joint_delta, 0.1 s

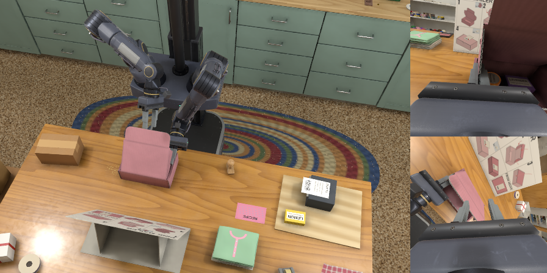R joints -17 29 34 100 110 -59 12, 501 17 277, 65 3 -76, 71 -40 59, 44. L joints -7 59 6 124 15 -86 157, 552 105 92, 99 2 -15, 3 -100 3, 2. Torso joints 441. Base. Camera 1435 476 1627, -56 -13 -82, -22 98 -1

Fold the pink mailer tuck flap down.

R528539521425569467340500 L500500501499502501500498 B500500500
